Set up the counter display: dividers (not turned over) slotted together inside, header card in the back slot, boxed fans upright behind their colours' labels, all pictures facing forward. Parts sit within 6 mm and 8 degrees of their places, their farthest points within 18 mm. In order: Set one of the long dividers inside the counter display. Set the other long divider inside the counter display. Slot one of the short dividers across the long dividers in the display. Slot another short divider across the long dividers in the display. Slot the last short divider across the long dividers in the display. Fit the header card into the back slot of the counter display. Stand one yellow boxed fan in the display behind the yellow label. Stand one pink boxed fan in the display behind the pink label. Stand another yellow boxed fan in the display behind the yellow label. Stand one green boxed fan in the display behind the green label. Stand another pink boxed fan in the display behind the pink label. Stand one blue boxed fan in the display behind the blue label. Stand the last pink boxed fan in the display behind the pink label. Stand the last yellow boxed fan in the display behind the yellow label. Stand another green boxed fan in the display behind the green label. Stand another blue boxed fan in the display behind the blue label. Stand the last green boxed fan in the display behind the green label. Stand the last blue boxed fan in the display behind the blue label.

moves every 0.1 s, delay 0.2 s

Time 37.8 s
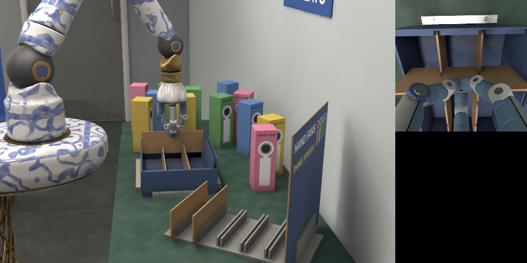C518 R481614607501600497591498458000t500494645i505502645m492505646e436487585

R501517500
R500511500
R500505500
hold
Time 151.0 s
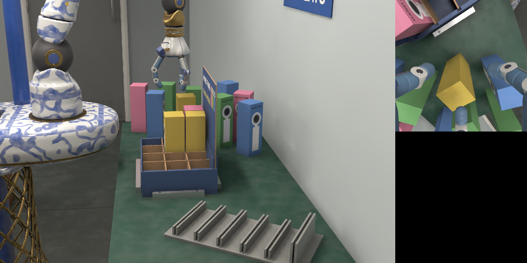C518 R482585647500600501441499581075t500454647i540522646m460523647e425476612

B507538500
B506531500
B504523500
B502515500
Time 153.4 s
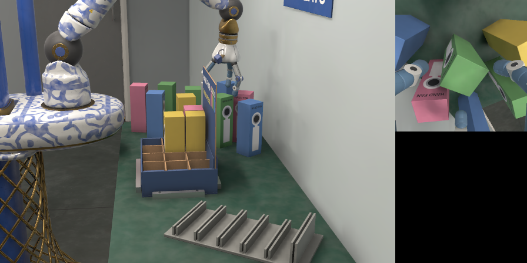C518 R521591655493599509436489576091t500446647i547527646m453527647e455491633

R500510500t500508500i493496500m507496500
R500513500500499499500t500512500i489494500m510494500
R500513500t500512500i490494500m510494500
R500510500t500512500i490494500m510494500
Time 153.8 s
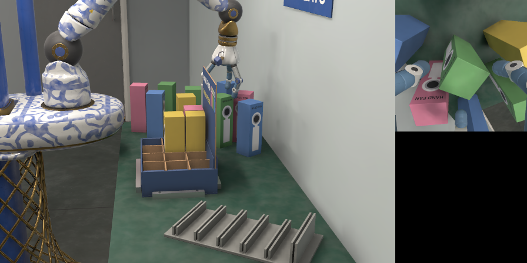C518 R521593655493599509435489576086t500449647i544526646m456526647e456492633

R500507500t500512500i490494500m510494500
R500504500t500512500i501500500m500501500
Rt500500499i497499499m503499499
Rt500500498i493497498m508497498
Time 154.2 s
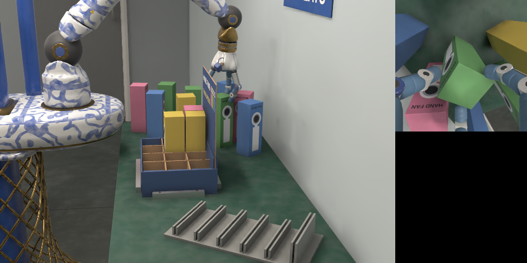C518 R521597655494599509435489575061t500465647i535520647m465519647e457493633

R500501500500500500500t500502498i488494497m512493497
R500499500t500505498i487494497m513493497
R500491499t500504499
R500481497500501500500
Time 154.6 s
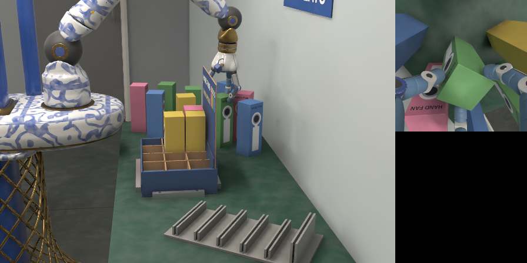C518 R521598655494599509435489575057t500469645i535518646m466518646e457493633

R495468490499504500500m512497498
R491459483499508500500
R485456478499512500500
R479458475499516500500
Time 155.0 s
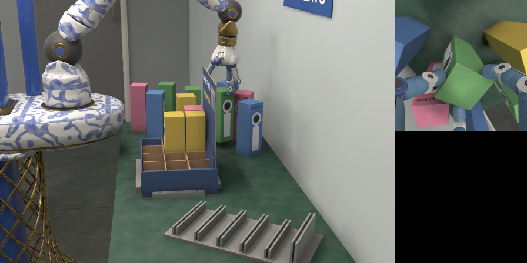C518 R520590653494599508437490577055t500470645i534517646m466517646e453490632

R474459477500519500500
R470460480500521500500
R467461483501523501500m513497497
R465463484501526501500
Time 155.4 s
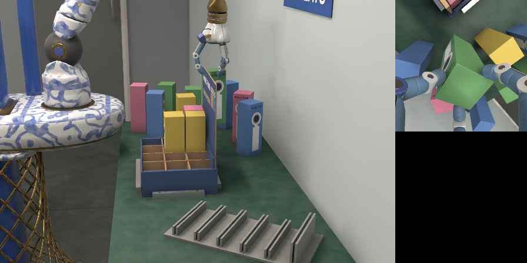C518 R512572643497600509456491589055t500470645i534517646m466517646e438480629

R467466482501529502500
R470470478502531502500
R475475472502531502500
R480480467502531502500
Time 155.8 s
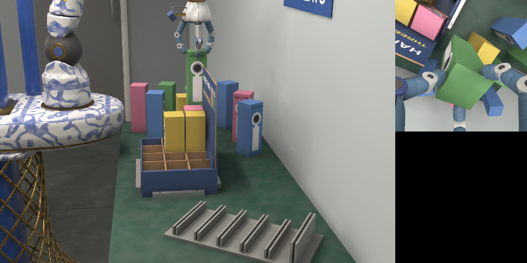C518 R498556636500599510492490599055t500470645i534517646m466517646e418473628

R487485460502531501500
R493489453501531501500
R497493448501529501500
R501497447501527500500
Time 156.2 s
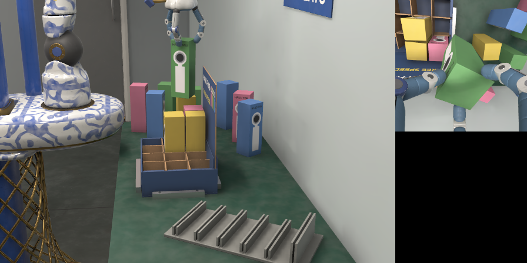C518 R489547622504599513538486592055t500470645i534517646m466517646e407472627

R503500446501527500500i488497498
R504503447501527500500
R505509448502527499500
R506515450502528499500
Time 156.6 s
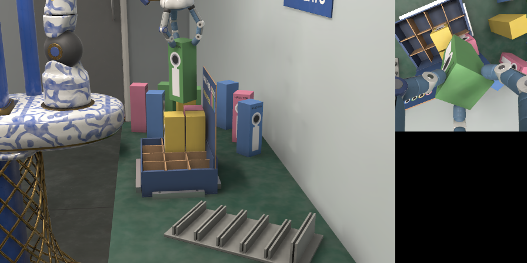C518 R489546599509599512572485567055t500470645i534517646m466517646e409472625

R506527461503527499500m513497497
R505539473503524499500
R503546487503519498500
R502548498503514498500
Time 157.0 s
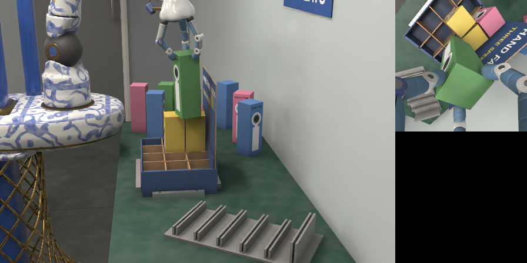C518 R491553578515598512593482532055t500470645i534517646m466517646e418474619

R501541503502508499500
R500531504501504499500
R500517503
hold
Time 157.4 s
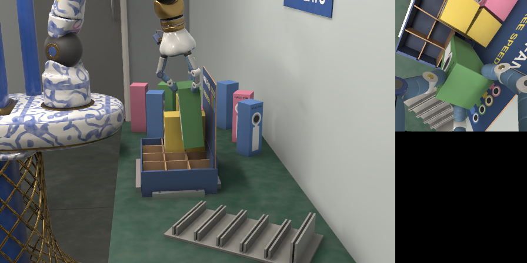C518 R493573575519597513597480510055t500470645i534517646m466517646e425476615

hold
hold
hold
R504501503500499500500i487497497
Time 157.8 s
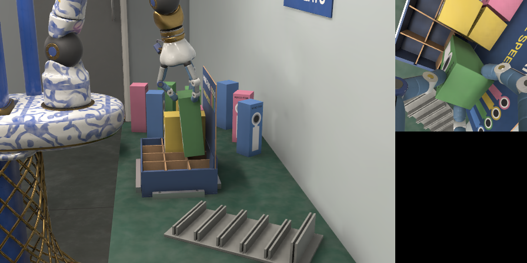C518 R493577576520597513597479508055t500470645i534517646m466517646e426477615

R508502507
R507503506500499499500t500502500
R503504503
R501504500
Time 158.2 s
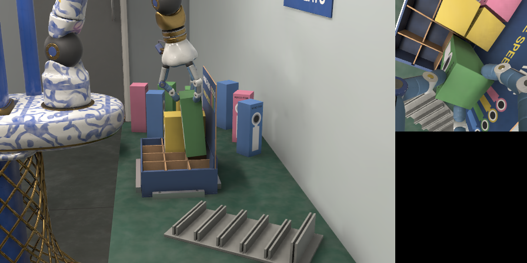C518 R494578577520597513597479509055t500470645i534517646m466517646e427477615

R500504500
R497502500
R495500499
R496500497m513498497
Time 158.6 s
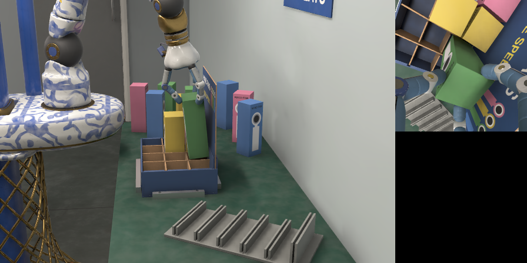C518 R495580578521597513597478510055t500470645i534517646m466517646e428477615

R500502497
R504505501498500502500
R507509505497500504500m513497497
R510517508496500505500
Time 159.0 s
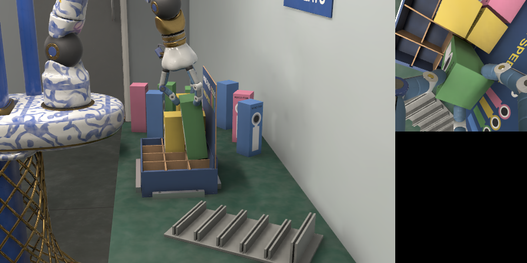C518 R494580577521597513597478510055t500470645i534517646m466517646e428477614

R512523509495500506500
R508526507496500505500
R503525504
R500519501i487498497
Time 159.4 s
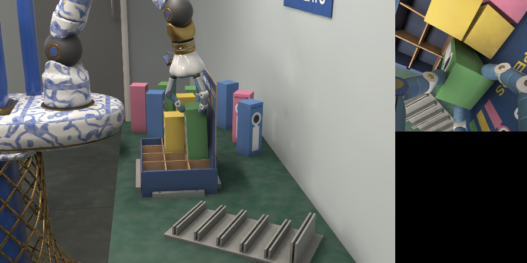C518 R498588580513599507598486511055t500470645i534517646m466517646e435480615

R500512500
R500505501
hold
hold
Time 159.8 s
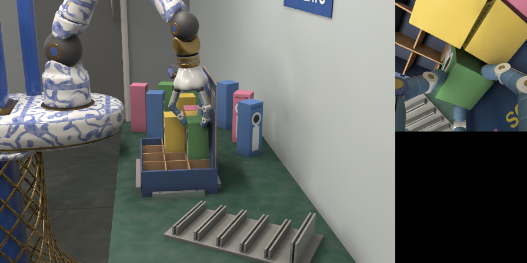C518 R499596581511599506599488511055t500470645i534517646m466517646e440483614

hold
R500500499t500501500i494499499m507499499
R500500498t500499500i499500500m501500500
R500499498i501500500m499500500
R500498499t500498500i501501500m499501500
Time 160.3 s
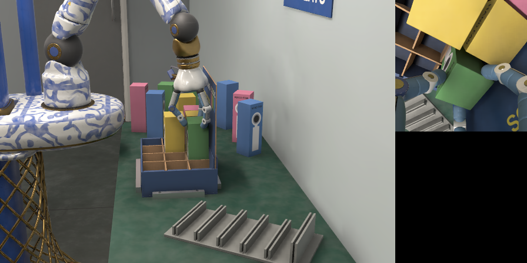C518 R499597581511599506599488511055t500470645i534518646m466517646e440483614

Rt500497500i501501500m499501500
Rt500497500i502502500m498502500
Rt500490501i505505500m495505500
Rt500490501i506506500m496504500
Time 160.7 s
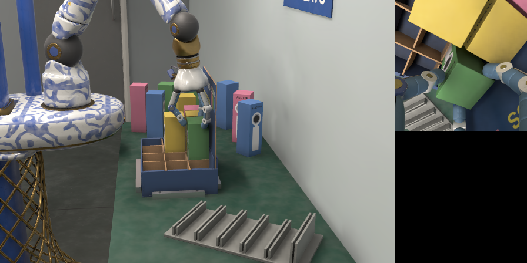C518 R499596580511599506599488511060t500468646i537518646m464518647e440483614

R499499500t500495501i503504500m501501500
R499491500t500494500i506505500m498502500
R499480501t500489500i511508500m493505500
R495471511500498500500t500488500i511507500m492505500
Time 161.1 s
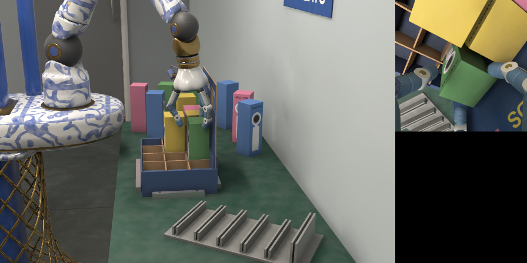C518 R499596580511599506599488511073t500458647i541523646m460522647e440483614

R490469524499495500500i504502500
R484476536499492501500i498498500
R480485543499490501500
R480492547499489501500i497498500
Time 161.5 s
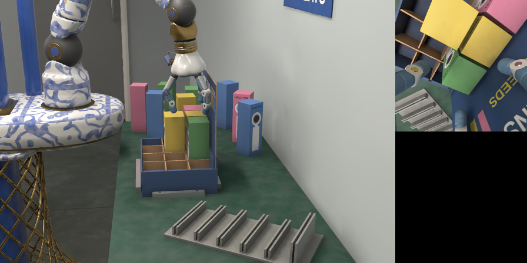C518 R497585585512599505598488514094t500447647i551530647m454526647e431478618

R480495549499488501500
R482497550498487501500
R485498550498487501500
R489499551499487501500
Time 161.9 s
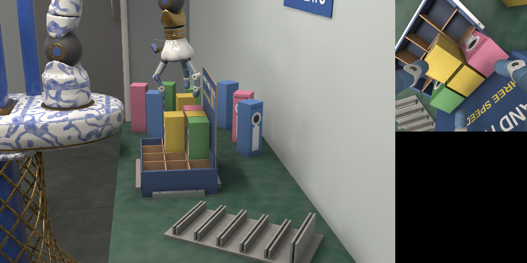C518 R488581605510599505595489530092t500446647i547528647m453527647e417473625

R494500551499486502500
R504501550499484502500
R515502549499483502500
R526503543499483501500
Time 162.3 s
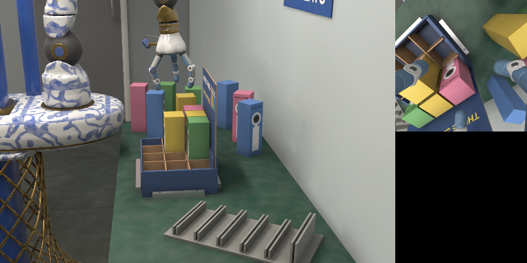C518 R483580627508600503587492549092t500446647i547527647m453527647e410472628

R536503536499484501500
R543502530499485501500
R546503526500486501500
R548504523500486501500
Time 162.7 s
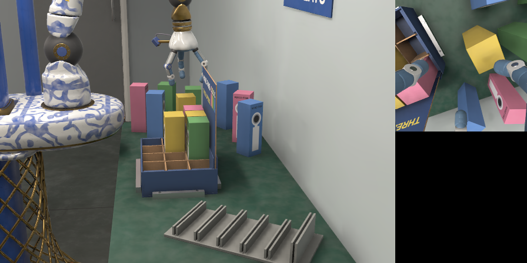C518 R493581646505600502572495569092t500446647i547527647m453527647e422474632

R548505521499486501500
R549506521499487500500
R549507521500487500500
R548509519500487500500
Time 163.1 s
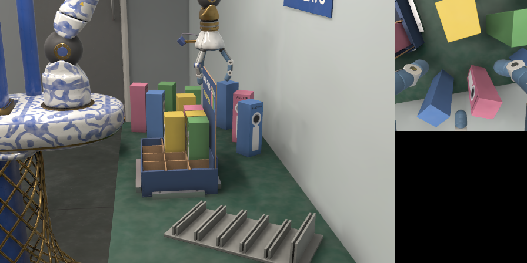C518 R513583657502600501556498583092t500446647i547527647m453527647e441483637

R546512517500488500500
R535517513500491500500
R522521508500494500500
R511515503
